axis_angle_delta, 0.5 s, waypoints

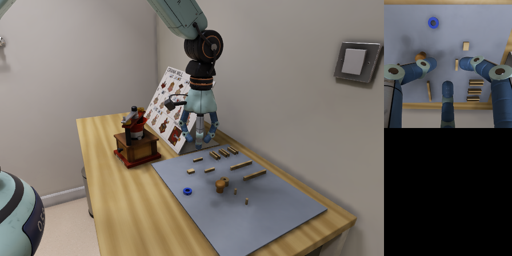R 502 13 147, -1 1 -100, 47 89 0, 37, tips 0 -26 147, 23 13 147, -23 13 146. Base. Camera 210 -494 428, 43 81 -39, 89 -46 3

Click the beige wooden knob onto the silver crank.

position: 3.6 -7.2 -7.8; rotation: -0.01 0.00 -1.00 19.3; gripper: 3.7; index: 0.0 0.0 0.0; middle: 0.0 0.0 0.0
base: 0.0 0.0 0.0
